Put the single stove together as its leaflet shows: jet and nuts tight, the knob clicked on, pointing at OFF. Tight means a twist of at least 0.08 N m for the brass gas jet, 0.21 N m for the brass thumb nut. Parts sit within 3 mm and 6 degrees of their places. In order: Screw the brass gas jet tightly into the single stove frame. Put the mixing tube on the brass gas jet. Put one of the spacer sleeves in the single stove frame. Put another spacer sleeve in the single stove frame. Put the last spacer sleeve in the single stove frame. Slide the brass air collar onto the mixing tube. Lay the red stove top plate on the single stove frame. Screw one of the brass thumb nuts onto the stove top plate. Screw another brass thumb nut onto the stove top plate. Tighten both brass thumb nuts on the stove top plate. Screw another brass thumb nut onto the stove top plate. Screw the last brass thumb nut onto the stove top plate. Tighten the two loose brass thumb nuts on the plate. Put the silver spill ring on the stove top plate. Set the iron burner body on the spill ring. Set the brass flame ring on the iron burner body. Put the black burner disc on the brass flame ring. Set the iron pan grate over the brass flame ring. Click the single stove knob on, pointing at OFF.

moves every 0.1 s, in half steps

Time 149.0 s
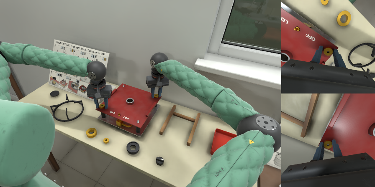C539 R520660439500600500401500484026e585604330 L449660417500600500400500497036e326596440

R501498497500600500500 L499496498500390500500e504494500
R499498498500608500500e491490509 L499496498500390500500
R499498498500608500500 L501496497500390500500
R499498498500602500500 L501498497500394500500
R501498497500562500500 L501498497501436502500
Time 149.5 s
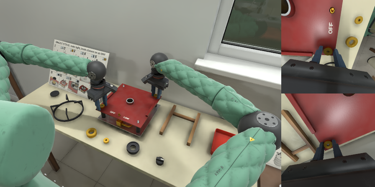C539 R520660439500600500429500570026e584600330 L449660417500600500446500416036e326595440

hold
R501498497500504500500 L499496498502496499500
L499496498
hold
R499498498500506500500 L501498497500510500483
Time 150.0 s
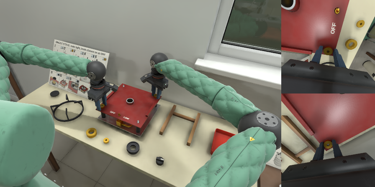C539 R520660439500600500432500573026e584600330 L449660417500600500450500413036e326595440

R501498497500544500500 L501498497500548500500e505496502
R501498497500584500500 L501498497500586500500
R501498497500604500500 L500496496500606500500
R499498498498608501500e491488509 L499496498500610500500e505506502
R499498498498608501500 L498496496500612500500
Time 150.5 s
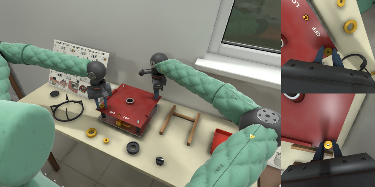C539 R520660439500600500507500600026e584597330 L449660417500600500402500481027e326596440

R501498497500608500500 L498496496500612500500
R501498497500608500500 L498496496501612502500e504506505
R501498497500608500500 L501496497500612500500
R501496497500608500500 L501496497500610500500e506504504
R501496497500594500510 L498496496501610502500
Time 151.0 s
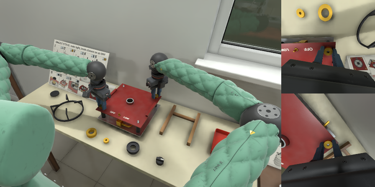C539 R520660439500600500587500549026e583592330 L449660417500600500433500574027e326597440

R500496496500518500500 L498496496500612500500
R500496496500438500500 L498496496500612500500e505504502
R499496498500398500500 L498496496501612502500
R499496498500392500500e496522511 L498496496501612502500
R498498496500392500500 L498496496500614500500
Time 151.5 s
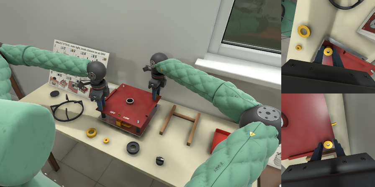C539 R520660439500600500542500591036e583594330 L449660417500600500530500595027e326599440

R500496496500394500500 L498496496500612500500e505502502
R501498497500392500500 L498496496500612500500
R501496497500390500500 L498496496500612500500
R499498498500394500500 L498496496500610500500e508504503
R499496498500394500500 L498496496500610500500
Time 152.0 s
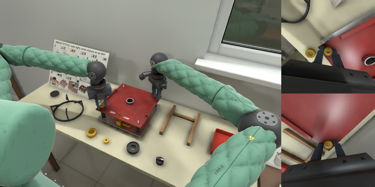C539 R520660439500600500455500589036e584599330 L449660417500600500594500533027e326600441

R499496498500392500500e495518509 L498496496500612500500
R501498497500392500500 L498496496500612500500
R501496497502392499500 L498496496500612500500e504502503
R500496496500392500500 L498496496500612500500
R498496496500392500500 L498496496500612500500
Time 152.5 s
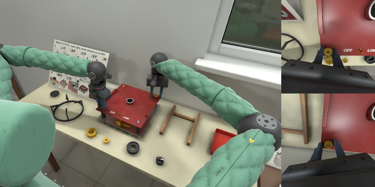C539 R520660439500600500401500510036e585602330 L449660417500600500576500435027e326600441

R499500498500406500482 L498496496500612500500e502510504
R499498498500482500500 L498496496500610500500
R499496498500562500500e493496508 L498496496500596500510e505502502
R501496497500600500500 L498496496500518500509
R500496496500608500500 L498496496500438500500
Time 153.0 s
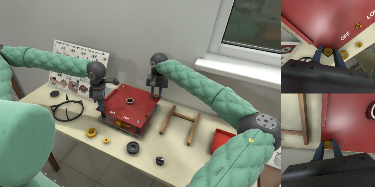C539 R520660439500600500403500524027e584602330 L449660417500600500519500402037e326601441

R500496496500610500500 L501496497500394500500e504498503
R498496496500608500500 L502496499500388500500
R498496496500606500500 L501496497500390500500e507494501
R498496496500608500500 L501496497500388500500
R498496496500610500500e491488509 L501496497500386500500
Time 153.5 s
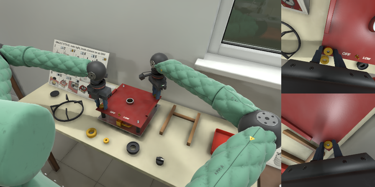C539 R520660439500600500467500595027e584599330 L449660417500600500594500466036e326600441

R498496496500610500500 L501498497500386500500
R498496496500608500500 L500498496501388502500e506496504
R501496497500608500500 L498498496501388502500
R501496497500608500500 L499496498502388499500e504496500
R499496498500608500500 L499496498500386500500
